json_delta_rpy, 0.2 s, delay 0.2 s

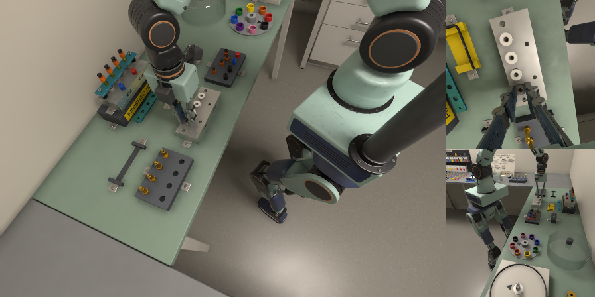R 316 324 919, 1 1 -100, -91 -42 -1, 19. Camera -26 465 1430, 35 -27 -90, -68 -73 -5

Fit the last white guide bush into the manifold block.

{"arm": {"position": {"x": 0.1, "y": 0.1, "z": 8.0}, "rotation": {"roll": -0.3, "pitch": -0.2, "yaw": 0.2}, "grip": 0.23}}
